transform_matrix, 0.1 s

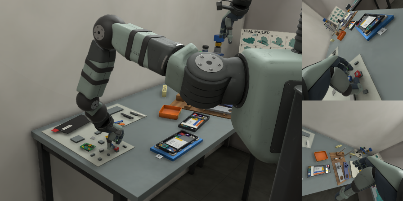R 562 12 402, 0 0 -100, 100 0 0, 81, tips 13 -10 103, 18 89 104, 3 90 105, -11 90 102. L 424 413 21, 1 -1 -100, -86 52 -1, 14, tips 14 -21 90, 14 -58 92, 6 -37 62, -8 -34 55. Base. Camera -569 402 618, 92 -10 -38, -9 -99 5
right matrix: 0.000 1.000 -0.002 0.562 1.000 0.000 -0.003 0.012 -0.003 -0.002 -1.000 0.402; gripper: 0.081; thumb: 0.013 -0.010 0.103; index: 0.018 0.089 0.104; middle: 0.003 0.090 0.105; ring: -0.011 0.090 0.102
left matrix: -0.515 -0.857 0.006 0.424 -0.857 0.515 -0.005 0.413 0.001 -0.008 -1.000 0.021; gripper: 0.014; thumb: 0.014 -0.021 0.090; index: 0.014 -0.058 0.092; middle: 0.006 -0.037 0.062; ring: -0.008 -0.034 0.055
base: 0.000 0.000 0.000

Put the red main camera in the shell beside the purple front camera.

left matrix: -0.512 -0.859 0.006 0.425 -0.859 0.512 -0.004 0.412 0.000 -0.007 -1.000 0.019; index: 0.014 -0.058 0.091
